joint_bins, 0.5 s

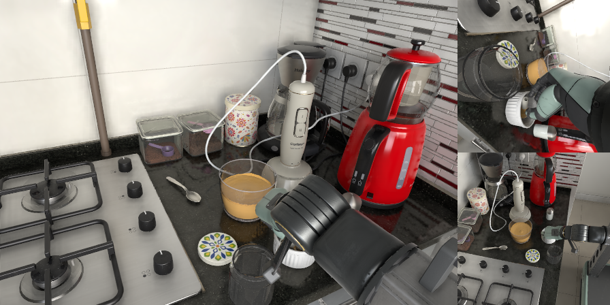R joints 82 93 27 48 -34 -56 -2, 31 -594 72, -56 -8 -82, 13 -99 0, 25, tips 15 27 124, 24 67 126, 6 67 125, -10 40 66. Torso joints 609. Camera 341 -259 493, -40 -77 -50, -90 44 4

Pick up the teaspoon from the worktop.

120 143 147 146 117 100 169 67 128 128 128 128 128 128 128 128 128 128 128 128 128
